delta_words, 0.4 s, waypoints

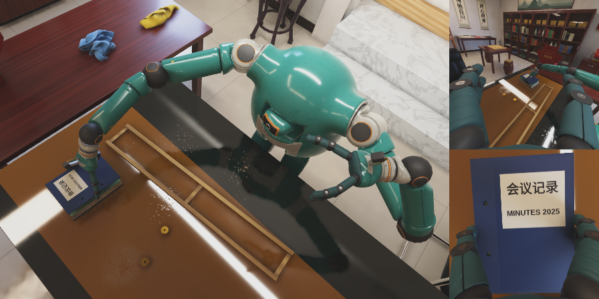R -423 1082 474, -29 91 -31, -71 1 70, 126, tips 0 -84 140, 12 83 141, -12 84 140. L 268 623 331, -100 7 4, 4 -6 100, 126, tips 0 75 145, 12 -74 147, -12 -74 147. Base. Camera 1904, 8 86 51, 100 -9 0

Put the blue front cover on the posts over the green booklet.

R down 10 near 1t500528510i500481507m500476509 L right 0 B500500500
